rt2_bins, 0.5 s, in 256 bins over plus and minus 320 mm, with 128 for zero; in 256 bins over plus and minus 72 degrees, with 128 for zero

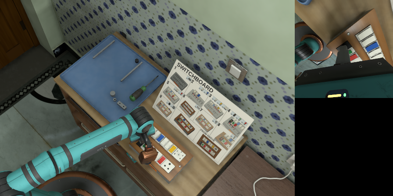R 469 -155 69, 0 0 -100, 84 -54 0, 0. Camera 33 -493 1500, 39 27 -88, 58 -82 0

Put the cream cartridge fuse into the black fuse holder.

0 140 143 137 128 128 170 162
